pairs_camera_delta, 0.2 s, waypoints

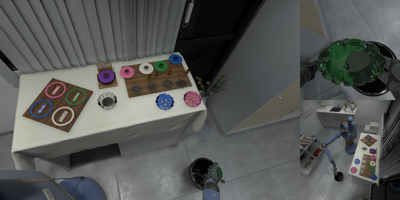R 494 556 1316, 47 13 88, -23 97 -2, 114, tips 0 -69 177, 15 67 178, -15 69 178. Base. Camera 1908, 7 -51 -86

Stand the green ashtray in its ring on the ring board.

position x=-20 y=-14 z=-48 rotation rx=+9.9 ry=-14.5 rz=+0.9 grip=-15 thumb thumb_x=+0 thumb_y=+16 thumb_z=+1 index index_x=+0 index_y=-15 index_z=+1 middle middle_x=+0 middle_y=-14 middle_z=+1 | base forward=+0 left=+0 turn_left=+0.0
